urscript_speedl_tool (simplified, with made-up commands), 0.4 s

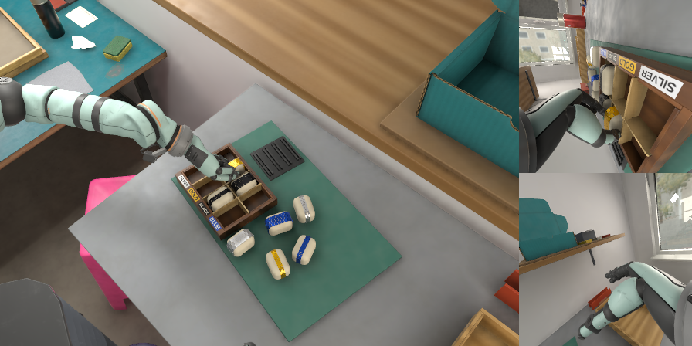R 8 464 90, 38 45 81, 92 -12 -37, 81, tips 13 -10 103, 18 89 104, 3 90 105. L -111 816 565, 56 73 39, -58 2 81, 14, tips 14 -20 104, 13 -58 105, 6 -37 56. Base. Camera 863, -5 83 56, 100 6 0

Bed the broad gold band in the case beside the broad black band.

right: speedl(in_tool([0.000, 0.000, 0.000, 0.00, 0.00, 0.00]), a=5)
right: rq_move(0)
right: set_thumb([0.000, 0.000, 0.000])
right: set_index([0.000, 0.000, 0.000])
right: set_middle([0.000, 0.000, 0.000])
left: speedl(in_tool([0.000, 0.002, 0.000, 0.00, 0.00, 0.00]), a=5)
left: rq_move(190)
left: set_thumb([-0.001, 0.029, 0.005])
left: set_index([-0.003, -0.029, 0.005])
left: set_middle([0.000, 0.000, 0.004])
set_base([0.000, 0.000, 0.000])
